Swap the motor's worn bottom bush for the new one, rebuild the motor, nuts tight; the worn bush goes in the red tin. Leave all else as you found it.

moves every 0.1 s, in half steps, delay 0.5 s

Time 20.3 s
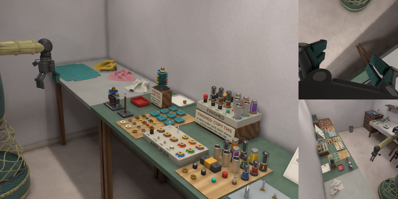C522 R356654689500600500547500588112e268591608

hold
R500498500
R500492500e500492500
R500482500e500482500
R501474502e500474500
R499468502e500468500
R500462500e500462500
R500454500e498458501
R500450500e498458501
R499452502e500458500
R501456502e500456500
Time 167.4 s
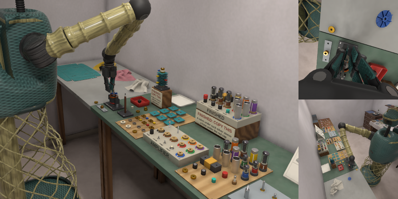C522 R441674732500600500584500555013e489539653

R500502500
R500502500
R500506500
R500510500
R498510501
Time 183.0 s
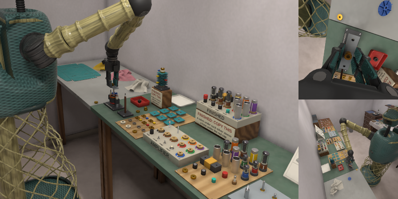C522 R448661719499600500583501555030e489532631

R500502500
R501504502
R501506502
R500504500
R498506501
R498508501
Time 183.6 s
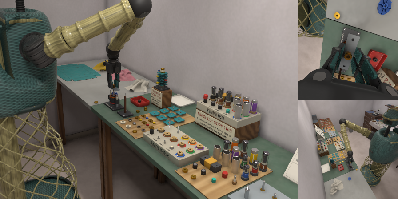C522 R449663720500600500583500555030e490533633

R500510500
R500510500
R500510500e504512501
R500510500
R500510500
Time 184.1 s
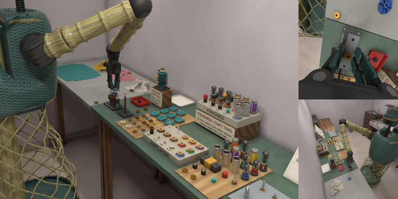C522 R449665720500600500583500555030e490534634

R498508501
R498508501
R500506500500498500500
R500506500
R500508500
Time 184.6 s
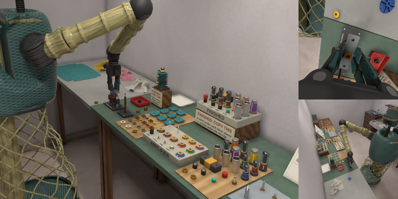C522 R449668720500600500583500555030e491537635

R500510500
R500510500
R500510500
R498510501
R498510501
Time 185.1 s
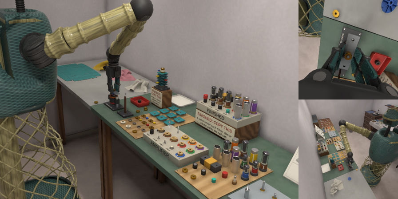C522 R449670720500600500583500556030e492538636

R500510500
R500508500
hold
hold
R498502501500500500510
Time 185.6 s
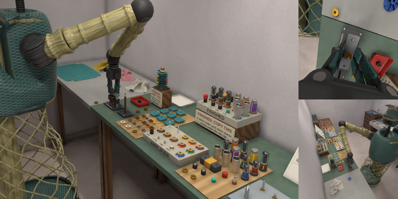C522 R449673720500600500583500556030e492540637

hold
R500502500
hold
R500496500
R498486501
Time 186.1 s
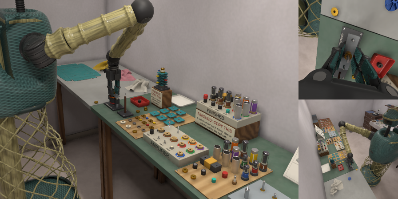C522 R449675720500600500583500556030e493541638

R498468501
R501442502
R495424503
R475418508
R453428516
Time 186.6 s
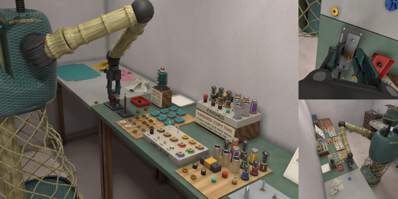C522 R449674720500600500583500556040e493541638

R426456525
R409486532500502500496
R403504533
R411522531
R433554521
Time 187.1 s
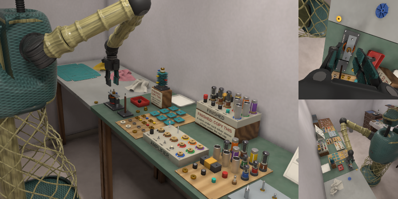C522 R446657721500600500583500556040e489531632

R460582512
R485598504e513566567
R496600501
R499594498
R499578498500500500500
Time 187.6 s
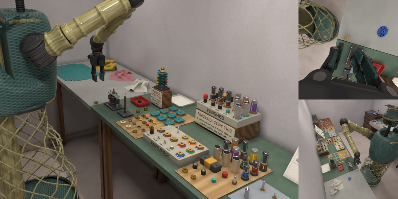C522 R422656729501600500583499555036e482525652

R500554500
R500530500
R499512498
hold
hold
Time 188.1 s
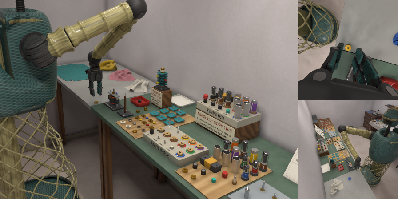C522 R419682730500600500583500555036e484541671

hold
R501512502
R499522502
R498528501
R500526500
R500516500
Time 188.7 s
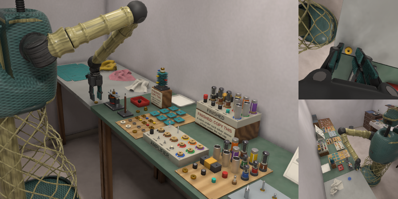C522 R419688730500600500583500555036e485547675

R500506500
hold
hold
R500500500500500500476
hold
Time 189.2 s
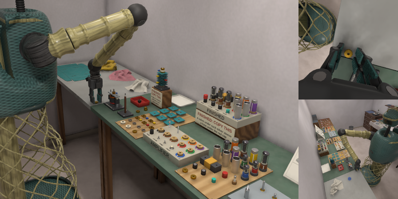C522 R419694730500600500583500555036e485551677

hold
hold
hold
hold
hold
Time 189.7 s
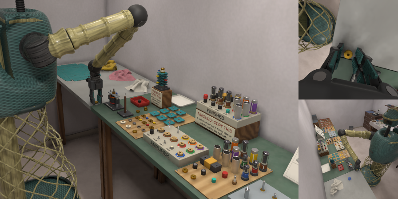C522 R419695730500600500583500555031e485552678

hold
R498488501
R498474501
R500452500
R500432500
R500414500
R504406501e491436449
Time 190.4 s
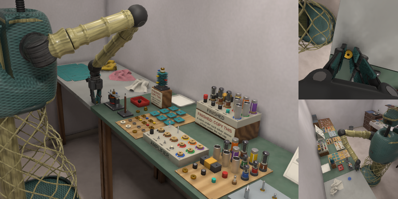C522 R419694730500600500583500555020e485552678

R518416499500494500500
R534436497500486500500
R551460497498476501500
R562482499498470501500
R567496497500468500500
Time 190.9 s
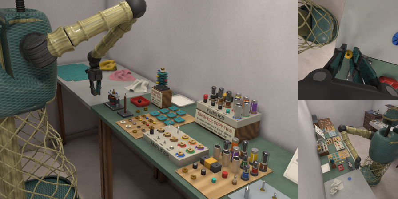C522 R419677730500600500583500555020e483539671

R569502496502468499500
R557506496500472500500
R543510497499478498500
R525516500499486498500
R508520500
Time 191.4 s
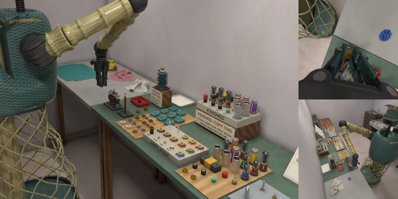C522 R431664730500600500571500571020e485531655

R502514501
hold
hold
hold
R498500501
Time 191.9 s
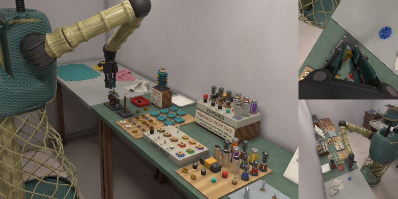C522 R443667729500600500555500584020e489535646

R498504501
R498506501
R500506500
R500506500
R500510500
R500510500
